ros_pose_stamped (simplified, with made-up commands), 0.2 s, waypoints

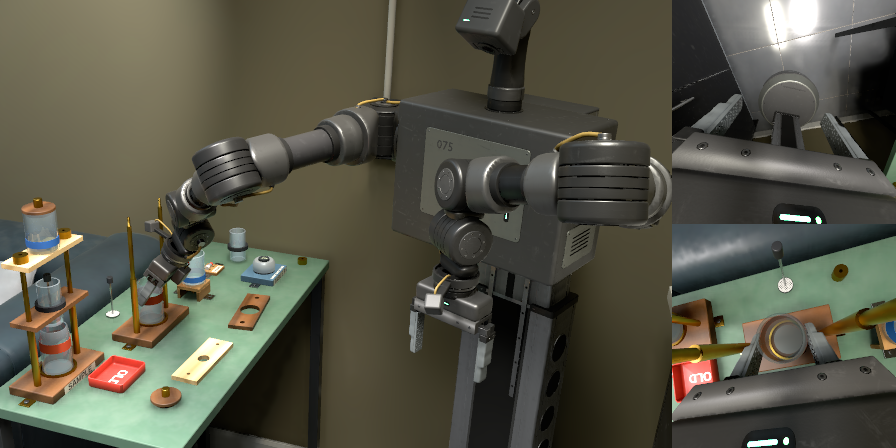R 413 -621 86, 23 -50 -84, -90 -43 0, 57. L 364 130 234, 0 0 -100, 0 -100 0, 110. Base. Camera 1233 664 853, -69 -62 -37, -68 73 3
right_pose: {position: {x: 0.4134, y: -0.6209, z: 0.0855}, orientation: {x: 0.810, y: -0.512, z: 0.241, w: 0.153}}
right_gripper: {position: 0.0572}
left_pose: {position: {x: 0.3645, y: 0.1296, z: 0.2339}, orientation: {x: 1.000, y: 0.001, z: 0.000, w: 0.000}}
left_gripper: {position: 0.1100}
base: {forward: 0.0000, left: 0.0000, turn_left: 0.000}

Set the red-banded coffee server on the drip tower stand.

right_pose: {position: {x: 0.4126, y: -0.6207, z: 0.0853}, orientation: {x: 0.810, y: -0.512, z: 0.241, w: 0.153}}
right_gripper: {position: 0.0762}
left_pose: {position: {x: 0.3645, y: 0.1297, z: 0.2340}, orientation: {x: 1.000, y: 0.001, z: 0.000, w: 0.000}}
